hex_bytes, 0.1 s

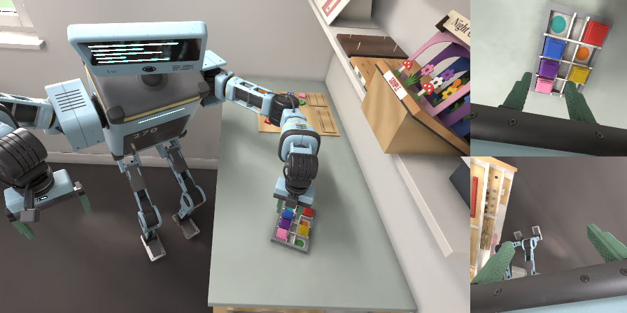R -368 585 374, 0 100 0, -83 0 -56, 110. L 209 759 539, 0 100 0, 93 -1 -36, 50. Base. Camera 856, 4 70 72, 100 -5 0

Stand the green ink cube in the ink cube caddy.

8008008008008008000008008008008008008008BA8477AF845
